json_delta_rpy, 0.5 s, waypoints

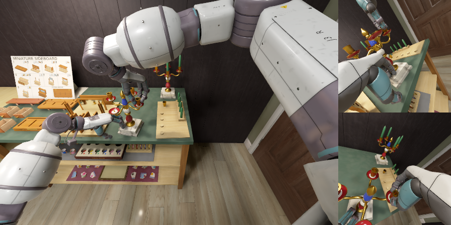R 739 -103 228, 0 0 -100, 39 -92 0, 13, tips 20 41 152, 33 74 154, 9 74 154. L 770 41 43, 13 -34 -93, -30 88 -36, 61, tips 22 -17 153, 30 -99 155, 6 -99 154. Base. Head -24 40. Camera 217 -34 562, 70 -32 -63, -41 -91 0

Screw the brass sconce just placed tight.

{"right": {"position": {"x": 2.1, "y": 0.1, "z": -2.0}, "rotation": {"roll": 0.0, "pitch": 0.3, "yaw": -1.3}, "grip": 0.00, "thumb": {"thumb_x": 4.0, "thumb_y": 19.1, "thumb_z": -6.0}, "index": {"index_x": -2.0, "index_y": -10.0, "index_z": -4.0}, "middle": {"middle_x": -0.2, "middle_y": -7.6, "middle_z": -3.1}}, "left": {"position": {"x": -0.9, "y": -0.8, "z": -16.7}, "rotation": {"roll": 2.0, "pitch": 1.8, "yaw": -0.2}, "grip": 0.49, "thumb": {"thumb_x": 0.0, "thumb_y": 0.6, "thumb_z": 0.0}, "index": {"index_x": 0.0, "index_y": 0.2, "index_z": 0.0}, "middle": {"middle_x": -0.2, "middle_y": 7.3, "middle_z": 0.8}}, "base": {"forward": 0.0, "left": 0.1, "turn_left": 0.0}}
